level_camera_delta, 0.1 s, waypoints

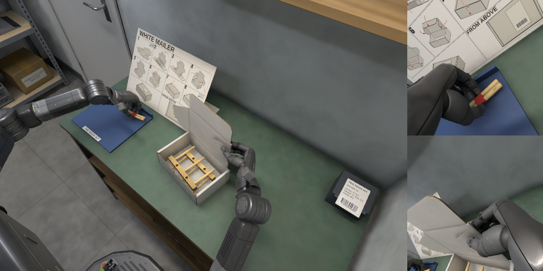R 74 668 445, -66 26 71, 74 0 68, 2, tips 16 38 124, 21 55 126, 5 55 124, -12 58 121, -27 54 109. L -302 826 728, 0 100 0, -61 0 -79, 16, tips 15 -31 124, 21 -63 126, 4 -60 125, -12 -57 121, -28 -58 109. Base. Camera 862, 0 81 59, 100 0 0

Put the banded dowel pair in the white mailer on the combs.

R499501500499499500498t498508497i499494497m500497499r500500499l500500500 L499474500500500500486t501488497i500506498m500504498r500501500l500500500 B500500500
